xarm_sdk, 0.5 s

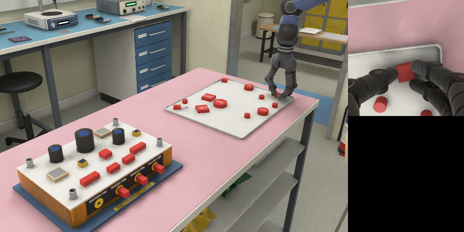R 573 -727 26, 0 0 -100, -97 22 0, 17, tips 0 -24 176, 15 16 178, -15 16 177. Base. Camera 108 608 616, 54 -70 -46, -79 -61 0
arm.set_servo_cartesian([572.7, -727.0, 26.0, 179.9, 0.0, -102.9])
arm.set_gripper_position(97)
arm.move_thumb(0.0, -23.7, 176.1)
arm.move_index(15.2, 16.1, 178.0)
arm.move_middle(-15.2, 16.1, 176.9)
base.move(0.0, 0.0, 0.0)

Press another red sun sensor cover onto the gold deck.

arm.set_servo_cartesian([579.6, -698.1, 60.2, 179.5, 0.0, -102.9])
arm.set_gripper_position(0)
arm.move_thumb(0.0, -5.8, 170.1)
arm.move_index(15.2, -1.8, 169.8)
arm.move_middle(-15.2, 9.5, 175.5)
